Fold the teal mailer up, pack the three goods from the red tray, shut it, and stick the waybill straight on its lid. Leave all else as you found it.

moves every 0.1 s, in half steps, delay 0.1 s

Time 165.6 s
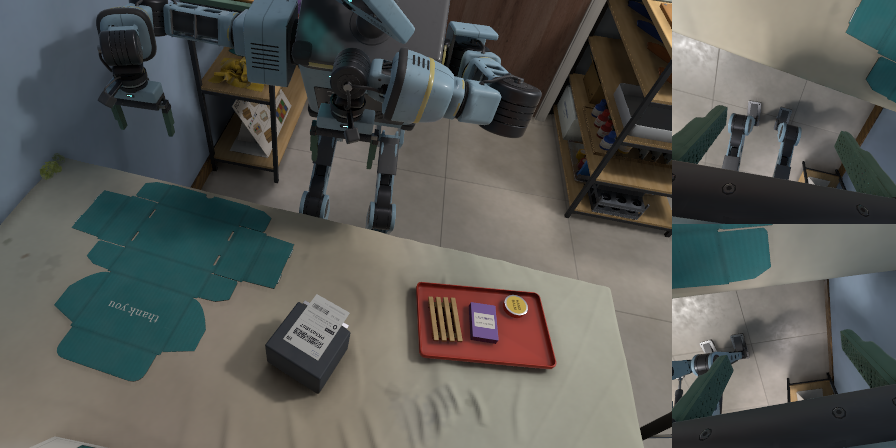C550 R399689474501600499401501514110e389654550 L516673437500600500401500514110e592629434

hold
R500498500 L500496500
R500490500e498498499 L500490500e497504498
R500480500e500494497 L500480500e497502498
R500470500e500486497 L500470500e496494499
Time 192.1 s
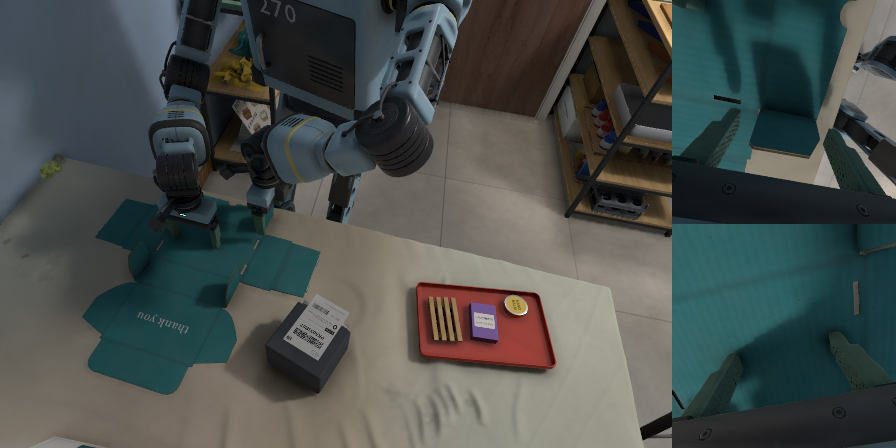C550 R434716412501600499404501528089e424661488 L476710425500600500529500596085e532615389

L499498494
hold
hold
L498500497
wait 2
L496500486
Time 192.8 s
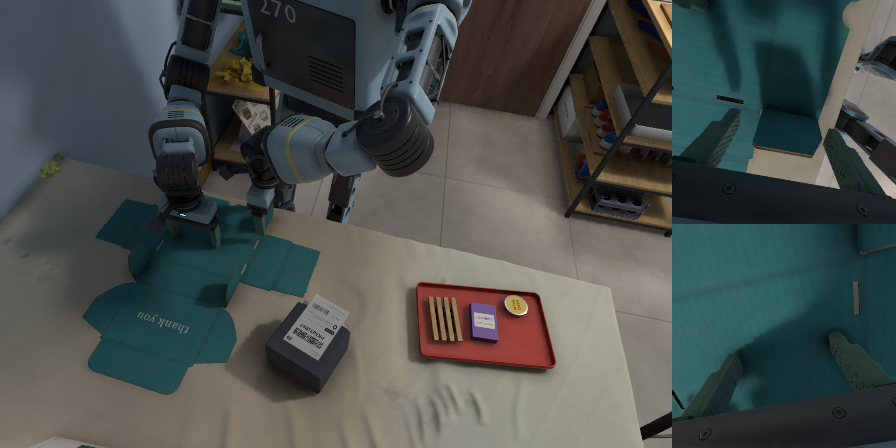C550 R434716412501600499404501528089e424661488 L476709424500600500529500596085e532615389

L496498477
L496488477
L495480480
L493474476
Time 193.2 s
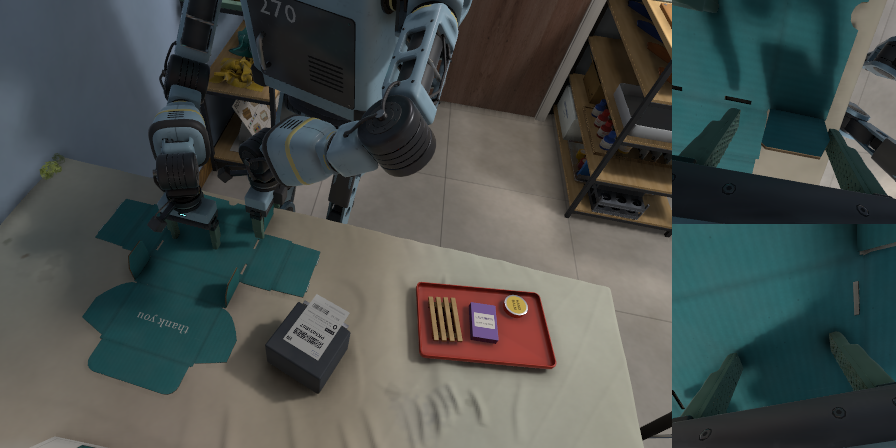C550 R434716412501600499404501528089e424661488 L475709422500600500529500596086e533614389

L493472472
L490470467
R499522503 L487472461e503472494
L486476457e503472494
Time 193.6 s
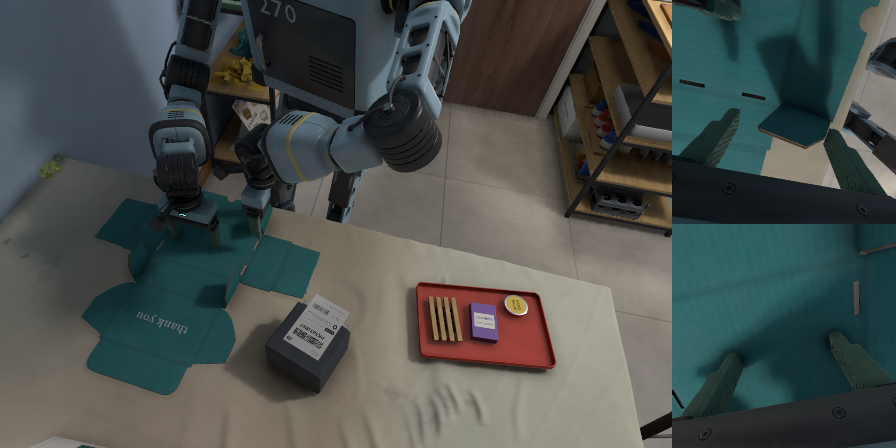C550 R434716412501600499404501528089e424661488 L474703418500600500529500596086e534610387

L486480453498500501494
L486486453
L486494453498500501489
L486500457
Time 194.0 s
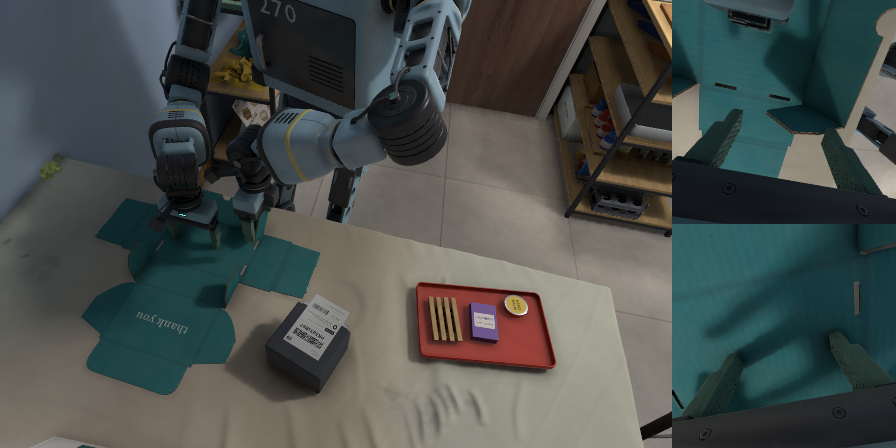C550 R434716412501600499404501528089e424661488 L472698410500600501529499596081e535606386

L488506460498500501496
L490512464
L490516467
L493516476
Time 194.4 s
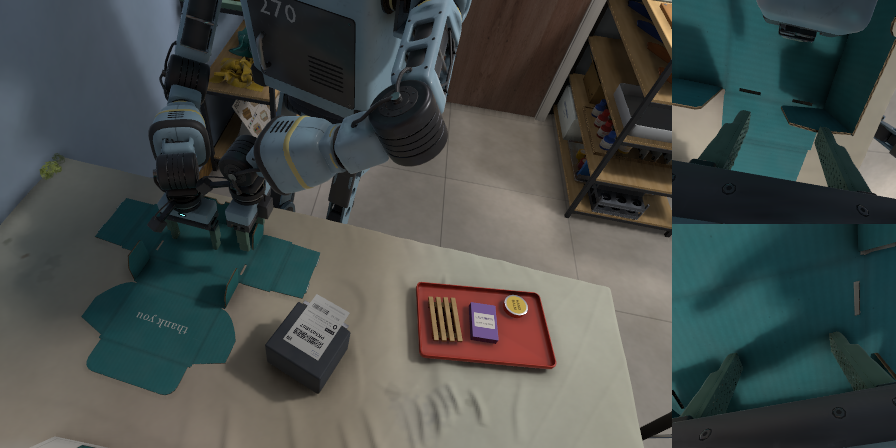C550 R434716412501600499404501528089e424661488 L470699402500600500529500596067e535606386

L496514486
L498512492
L499504494499500498523
L496480486
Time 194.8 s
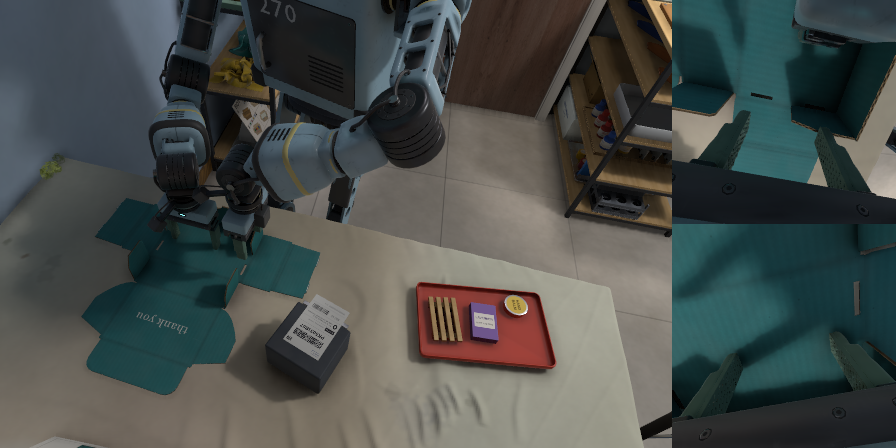C550 R434716412501600499404501528089e424661488 L469700399499600501529499596067e534607387

L492456475497500499535e503466494
L483462447e498472497
L476488424498500501513e489496502
L475518417e481518507
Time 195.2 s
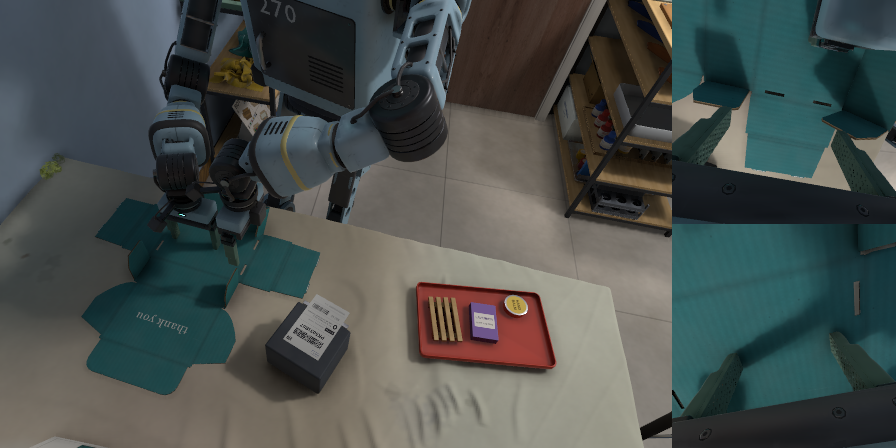C550 R434716412501600499404501528089e424661488 L467694393500600500529500596102e534603386

L479540429
L486566457
L494582482
L498560497
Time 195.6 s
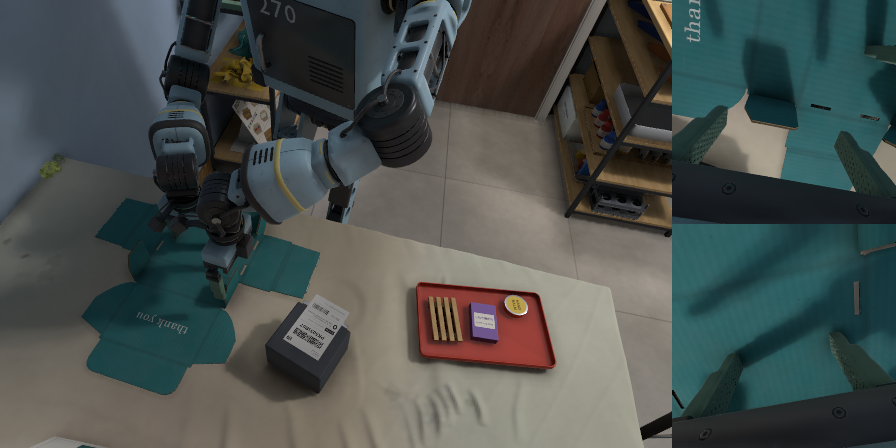C550 R434716412501600499404501528089e424661488 L463702379500600500529500596109e530610388

L497524499
hold
hold
hold
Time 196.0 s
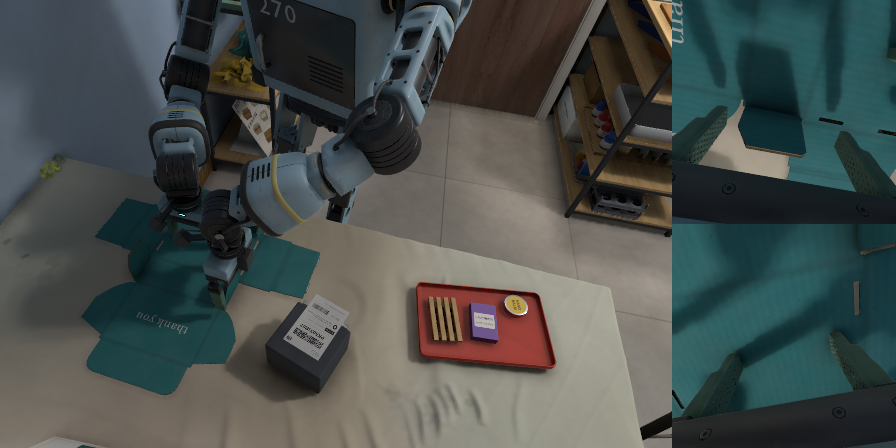C550 R434716412501600499404501528089e424661488 L462709379500600500529500596109e528615391

L501502497
L501504497
hold
L500504500
hold
